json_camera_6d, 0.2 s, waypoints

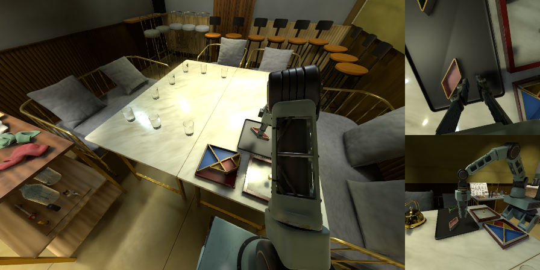R 344 -7 806, 0 67 74, -37 69 -62, 22. Base. Camera 677, 0 -67 -74
{"arm": {"position": [0.344, -0.007, 0.806], "rotation": [0.928, 0.278, -0.249, -0.373, 0.691, -0.619], "gripper": 0.022}, "base": [0.000, 0.000, 0.000]}

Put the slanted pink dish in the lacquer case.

{"arm": {"position": [0.368, -0.017, 0.821], "rotation": [0.928, 0.278, -0.249, -0.374, 0.697, -0.612], "gripper": 0.022}, "base": [0.000, 0.000, 0.000]}
